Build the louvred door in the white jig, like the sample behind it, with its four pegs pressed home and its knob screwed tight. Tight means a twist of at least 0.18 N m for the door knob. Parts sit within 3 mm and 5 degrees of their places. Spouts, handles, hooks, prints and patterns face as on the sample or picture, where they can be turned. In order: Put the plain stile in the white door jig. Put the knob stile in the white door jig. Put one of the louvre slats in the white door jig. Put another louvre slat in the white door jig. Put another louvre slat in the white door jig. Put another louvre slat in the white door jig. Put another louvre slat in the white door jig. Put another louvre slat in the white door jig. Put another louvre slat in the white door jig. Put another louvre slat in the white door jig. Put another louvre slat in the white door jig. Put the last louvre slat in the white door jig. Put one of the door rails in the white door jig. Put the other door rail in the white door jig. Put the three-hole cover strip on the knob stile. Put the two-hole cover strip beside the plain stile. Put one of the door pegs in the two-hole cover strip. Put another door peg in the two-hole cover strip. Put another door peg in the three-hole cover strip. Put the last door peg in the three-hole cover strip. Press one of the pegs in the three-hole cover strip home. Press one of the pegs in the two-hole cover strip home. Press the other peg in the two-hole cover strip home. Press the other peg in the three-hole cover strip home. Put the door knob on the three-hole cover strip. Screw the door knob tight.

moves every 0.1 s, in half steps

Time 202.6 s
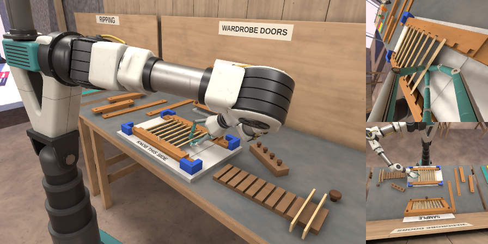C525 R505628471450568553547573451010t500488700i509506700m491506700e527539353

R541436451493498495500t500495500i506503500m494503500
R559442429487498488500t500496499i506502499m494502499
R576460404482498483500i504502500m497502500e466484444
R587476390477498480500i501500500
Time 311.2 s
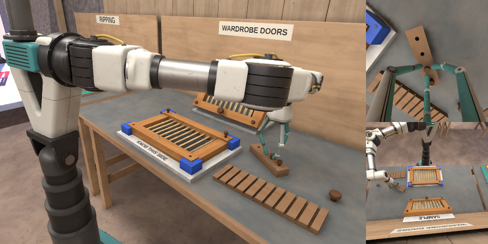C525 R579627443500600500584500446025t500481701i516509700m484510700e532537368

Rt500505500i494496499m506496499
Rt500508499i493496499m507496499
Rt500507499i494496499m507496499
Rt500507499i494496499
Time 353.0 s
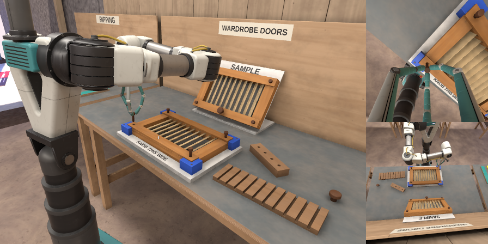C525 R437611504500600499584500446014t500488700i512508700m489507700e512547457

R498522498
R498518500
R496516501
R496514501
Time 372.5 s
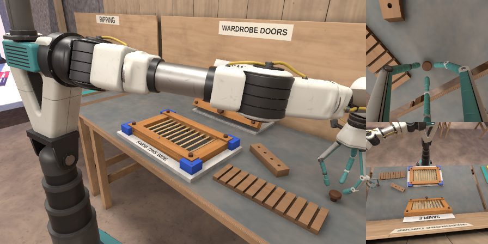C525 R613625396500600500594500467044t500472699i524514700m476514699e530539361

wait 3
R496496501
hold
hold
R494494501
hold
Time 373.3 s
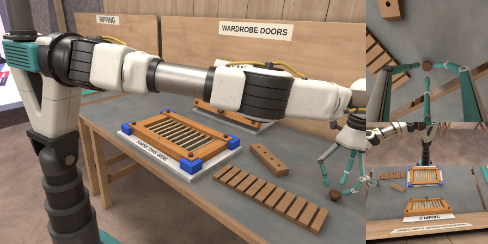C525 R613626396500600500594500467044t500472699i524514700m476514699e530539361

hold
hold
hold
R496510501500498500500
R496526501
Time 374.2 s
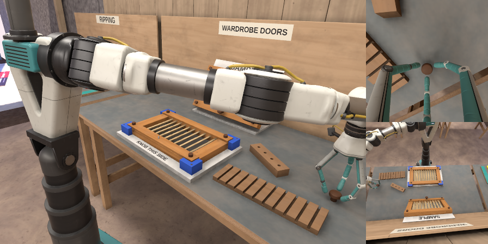C525 R613632396500600500595500468044t500472699i524514700m476514699e530541362

R496504501
hold
hold
hold
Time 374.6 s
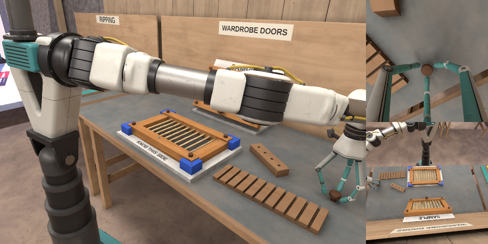C525 R613633396500600500595500468044t500472699i524514700m476514699e530542363

Rt500505500i495497500m504498500
Rt500511500i490494500m509495500
Rt500502500i497498500m502499500
Rt500506498i492495497m508495498
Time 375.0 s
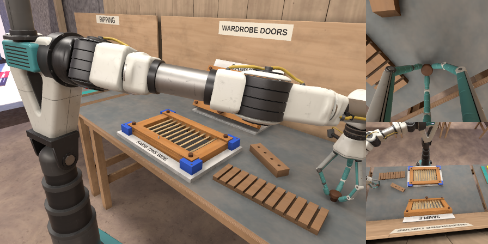C525 R613633396500600500595500468032t500478699i519511700m481511699e530542363

Rt500510497i488493495m512493496
Rt500511497i486492496m514492496
hold
hold
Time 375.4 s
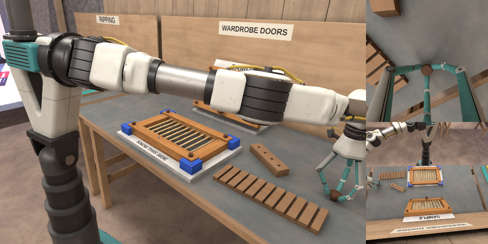C525 R613633396500600500595500468028t500480699i517510699m482510699e530542363

R496474499
R494452499500498500500
R492418502
R483396506500494500500
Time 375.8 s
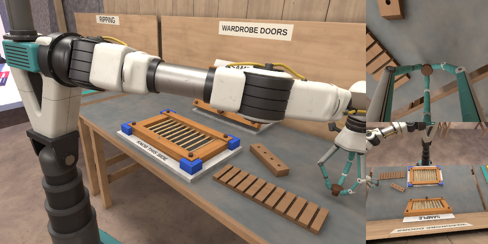C525 R613626396500600500595500469028t500480699i517510699m482510699e530540361

R455392522500482500500
R424404538500466500500
R391432555500452500500
R369458566500442500500
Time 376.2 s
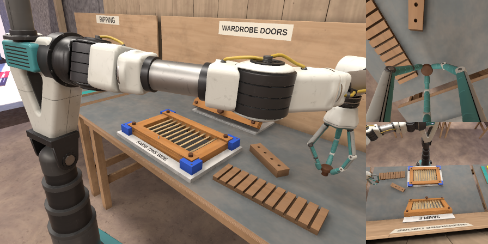C525 R601611402501600500599499487028t500480699i517510699m482510699e526535353

R356480573500436502500
R350492576500432502500
R349496578500432502500
R347498579500430502500
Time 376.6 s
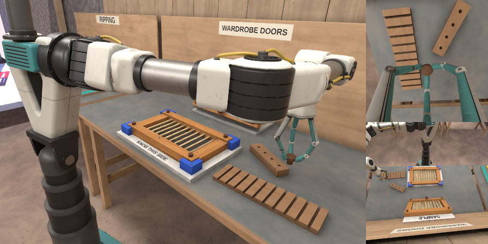C525 R577610414501600500597499524028t500480699i517510699m482510699e522532344

R347498579500432502500
R348498576498432502500
R348498576499432504500
R349498578501432504500
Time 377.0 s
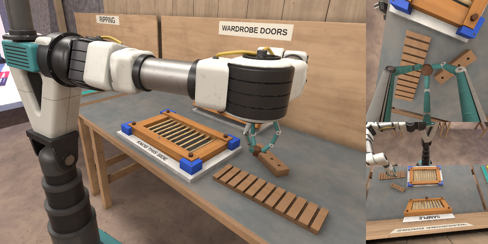C525 R553610427501600499581500559028t500480699i517510699m482510699e521531343

R349498578500432502500
R349498578500432502500
R349496578500432502500
R349496578500432502500
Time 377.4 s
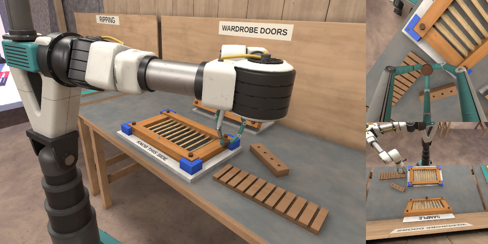C525 R529610439501600500553500585028t500480699i517510699m482510699e525534350

R348498576500432502500i487493495m513494496e537518580
R348498576500430502500e540512594
R350496576500432500500e540512612
R351496578500432500500e537516631
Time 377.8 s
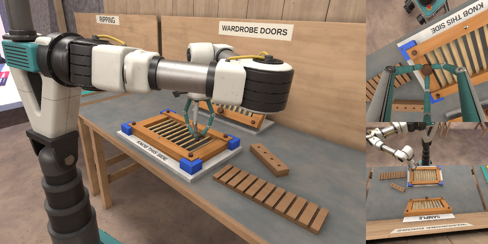C525 R507610450500600500521500598028t500480699i517510699m483511699e531537366

R351496578500432500500
R350498576500432502500
R356500573500434502500
R367502567500440502500
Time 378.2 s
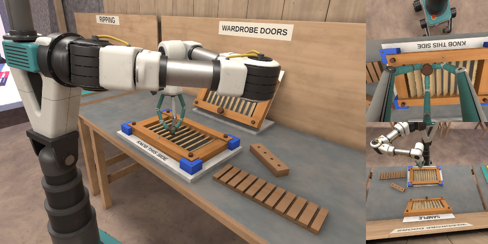C525 R484610463501600500483500599028t500480699i517510699m483511699e536541392

R394508553500452502500
R426514536500468500500
R457514519500482500500
hold
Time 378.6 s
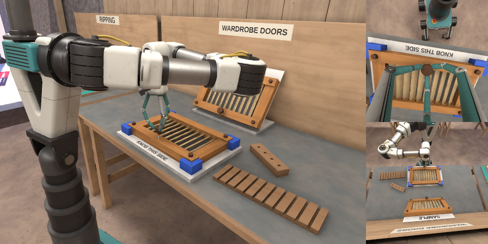C525 R470612470501600500462501592028t500480699i517510699m483511699e534544410

hold
R496498499502500502500
R498498498
hold
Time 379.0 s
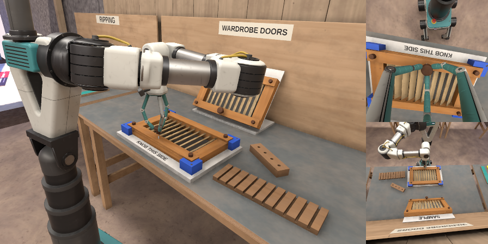C525 R469613470500600501461499592028t500480699i517510699m483511699e534544411

R498498498500500500500
hold
hold
R498500498
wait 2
R500504500
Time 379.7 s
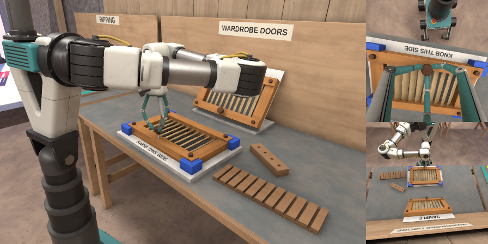C525 R469613470500600500461500592028t500480699i517510699m483511699e534544410

R500510500
R500516500
R498516500
R498514500t500508498m514493495
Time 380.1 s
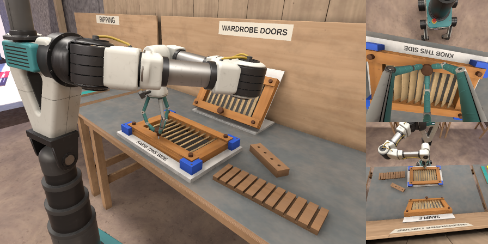C525 R469615470500600500461500592028t500480699i517510699m483511699e534545410

R498512500
R498512498
R498510498
hold
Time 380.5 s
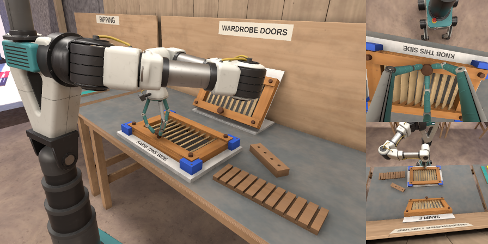C525 R469617470500600500461500592028t500480699i517510699m483511699e534546409

R498502500
hold
hold
R498500500500544500500e501496494
R498500500500590500500
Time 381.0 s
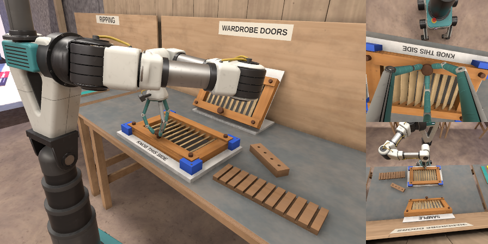C525 R469618470500600500465500594028t500480699i518510699m484511698e534546409

R498500498500628500500i485494495m512492496
R498500498500642500500
R498500498500646500500
R498500500500646500500
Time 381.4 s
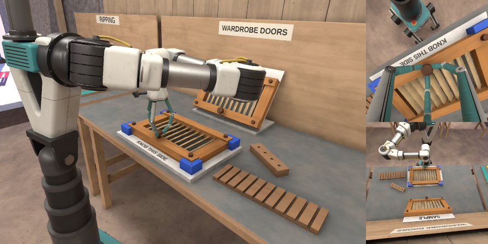C525 R469618470500600500536500593028t500480699i518510699m484511698e534548409

R498500500500648500500e500508492
R498500500500648500500
R498500500500648500500i484495495m511492496
R498500500500648500500
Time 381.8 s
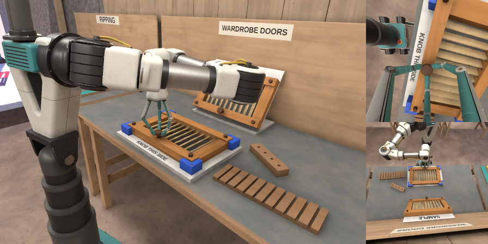C525 R469618470500600500588500547028t500480699i518509699m483510698e534549409

R498500498500648500500
R498500498500648500500
R498500498500648500500e498506492
R498500498500648500500
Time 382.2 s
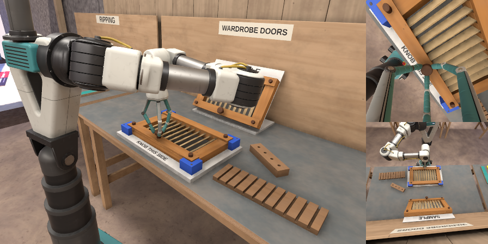C525 R469618470500600500595500468027t500479699i517510699m483510698e533552409

R498500498500648500500
R498500498500646500500
R498500500500646500500
R498500500500646500500i486495496m513494496
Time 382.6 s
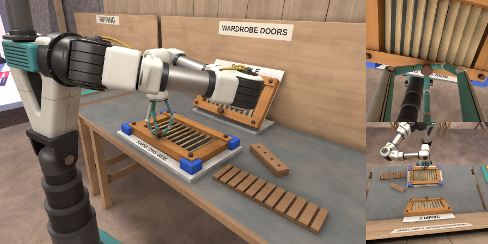C525 R469618470500600501532501405028t500480699i517510699m482510698e533553409

R498500500500646500500
R498500500500646500500e499510494
R498500498498646500500
R498500498498648500500
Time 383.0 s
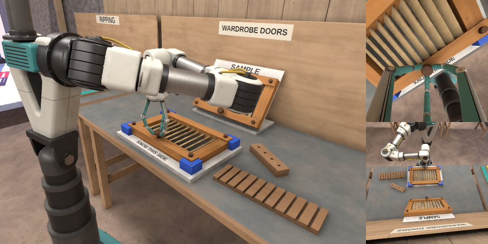C525 R469618470500600501453501412028t500480699i517510699m482511699e533555408

R498500498498648500500i487493496
R498500498500648500500
R498500500500646500500
R498500500500646500500e496512493
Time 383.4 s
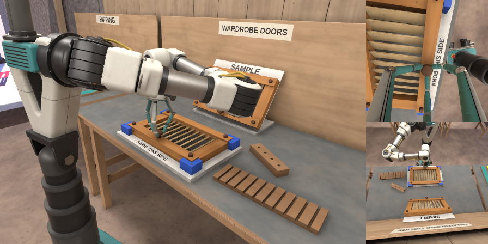C525 R469618470500600500403500474028t500480699i517510699m483511699e532558408

R498500500500646500500
R498500500500640500500
R498500498500602500500i486494495m513491495
hold
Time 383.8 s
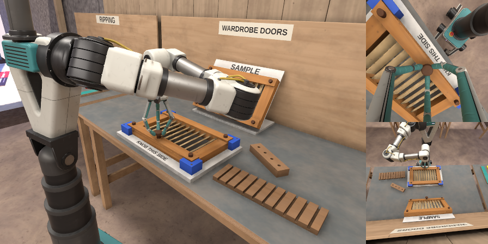C525 R469618470500600501412500547028t500480699i518510699m483511698e531560408

hold
hold
hold
hold
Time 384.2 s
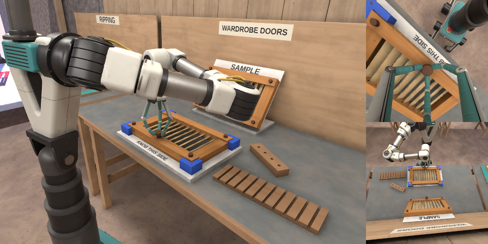C525 R469618470500600501417500556028t500480699i518510699m483511698e531561408

R498500500498498500500t500504499i493497498m506496498
R498500500498492500500t500501500i500500501m500500501
R498500500500484500500t500499500i501500500m499500500
R496500499500472500500t500498500i501501500m499501500
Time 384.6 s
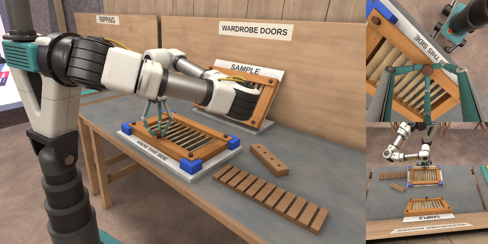C525 R470618470500600500414500552031t500479699i519512699m482512699e531561408

R496500499500450500500t500497500i501501499m499501499
R496498499500424500500i502501500m498501500
R498498500500396500500e505482495
R498496500502374500500t500499500
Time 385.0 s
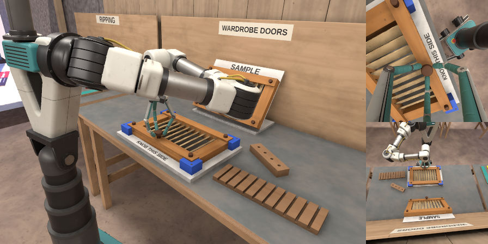C525 R469618470500600500401500511035t500477699i521513699m480513699e531560408

R498496500502362500500t500498500i501500500m498500500
R496498499502356500500
R496498499500352498500t500498500i501501500
R498498498500352498500t500499501m499500501
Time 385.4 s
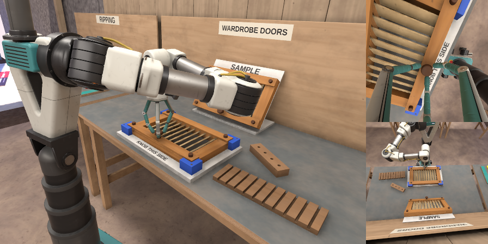C525 R469618470500600500423500436039t500474699i522513699m478513699e532557409

R498496500500352500500e505480495
R498498500500352500500i501500500
R498498498500352500500
R496498499500352500500
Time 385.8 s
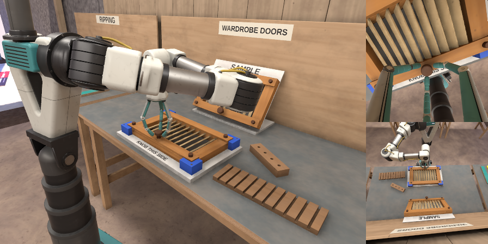C525 R470618470500600500485500401040t500474700i523513699m477513700e533555409

R496498499500352500500
R498496500502352500500
R498498500500352500500e505482493
R498498498500352500500
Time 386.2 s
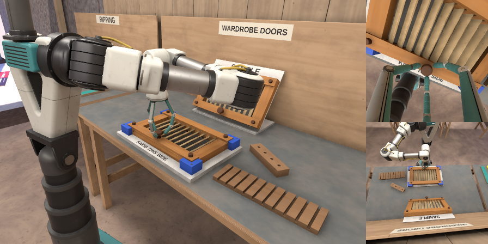C525 R469618470500600500570500429040t500474700i523513699m477513700e533553409

R496498501500352500500
R496498501500352500500
R498498498500352500500
R498496498500352500500
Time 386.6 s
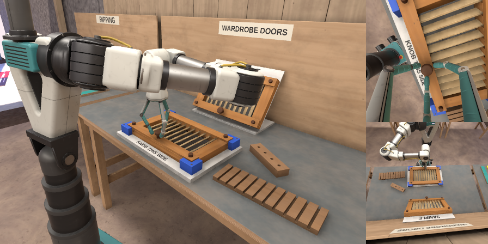C525 R469618470500600500600500504040t500474700i523513699m477513700e533551409

R498496498500352500500e504484491
R496498501500352500500
R496498501500352500500
R496498501500352500500
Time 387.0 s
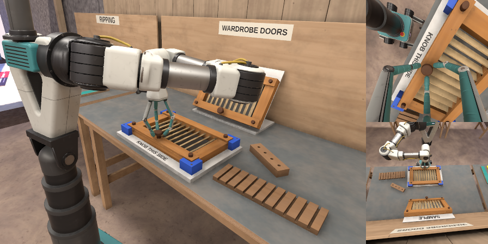C525 R469618470500600500565500576040t500474700i523513699m477513700e534549410

R498498498500352500500
R498498498500352500500
R498498498500352500500e503484493
R496496501500360500500
